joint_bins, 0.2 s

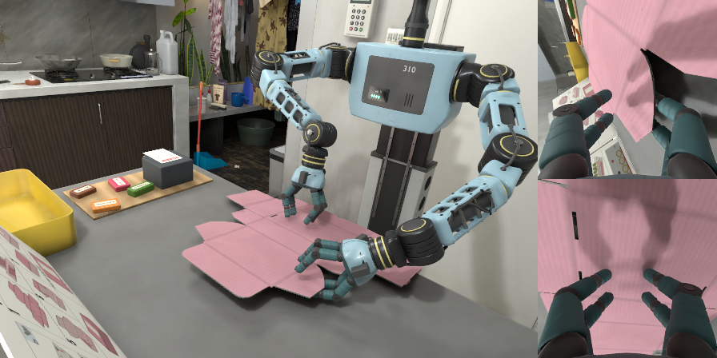R joints 87 22 -112 99 67 -63 -14, 473 -36 862, 25 4 -97, -17 99 0, 40, tips 18 -28 131, 19 28 131, -19 28 131, -19 -28 131. L joints 60 30 -78 48 136 -39 -88, 671 134 871, 45 -72 -53, -18 51 -84, 40, tips 19 28 131, 19 -28 131, -19 -28 131, -19 28 131. Torso joints 730. Base. Camera 1184 434 1334, -70 -58 -40, -66 74 8

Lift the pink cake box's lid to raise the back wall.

123 125 127 118 127 132 120 91 128 128 128 128 128 128 128 128 128 128 128 128 128 128 128 128 128 128 128 90 128 128 128 128 128 128 128 128 128 128 128 128 128 128 128 128
